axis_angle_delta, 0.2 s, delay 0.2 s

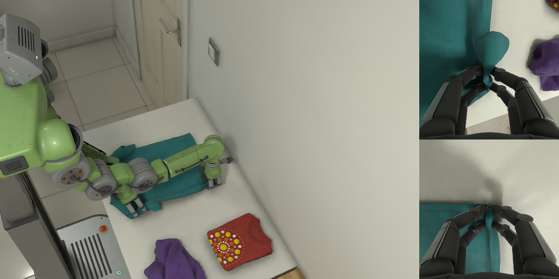R 602 -137 16, 0 0 -100, 0 -100 0, 7, tips 19 -11 147, 18 11 147, -18 12 147, -18 -13 147. L 284 -153 33, 28 -39 -88, 0 -91 40, 1, tips 18 5 147, 18 -12 146, -18 -10 146, -18 6 147. Base. Camera 91 -1032 1658, 29 53 -79, 90 -43 5

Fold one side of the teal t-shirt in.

right position: -0.1 0.4 -0.2; rotation: -0.63 0.77 0.05 0.2; gripper: 0.0; thumb: 0.0 0.8 0.0; index: 0.0 -0.9 0.0; middle: 0.0 -0.8 0.0; ring: 0.0 0.7 0.0
left position: 0.0 0.0 0.0; gripper: 0.0; thumb: 0.0 -3.1 -2.1; index: 0.0 4.2 -2.8; middle: 0.0 4.1 -2.9; ring: 0.0 -4.2 -3.3
base: 0.0 0.0 0.0
